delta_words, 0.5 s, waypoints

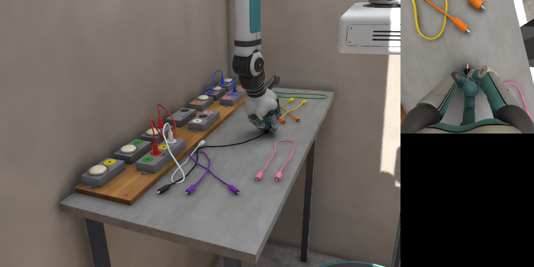R 195 457 1124, 29 91 30, -9 34 -93, 19, tips 0 19 115, -3 3 131, 8 9 145, 15 -15 90, -11 -5 145. Base. Camera 473, -2 38 92, 100 5 0

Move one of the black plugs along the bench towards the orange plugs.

R right 0 open 11t500507490i487502487m505507500r498498503l492497500
